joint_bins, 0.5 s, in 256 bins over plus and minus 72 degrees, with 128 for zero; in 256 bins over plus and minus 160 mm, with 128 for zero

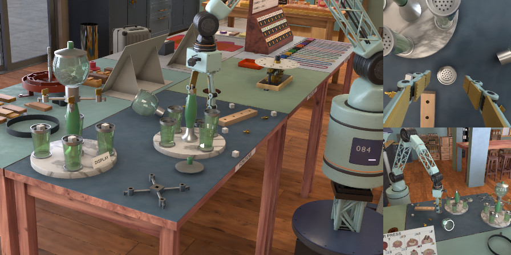R joints 72 35 107 0 38 -31, 256 -697 69, 0 0 -100, -66 -75 0, 91. Torso joints 18. Camera 2210 -547 738, -93 -9 -36, -11 99 5

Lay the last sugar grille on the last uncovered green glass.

127 132 129 127 123 130 132 128
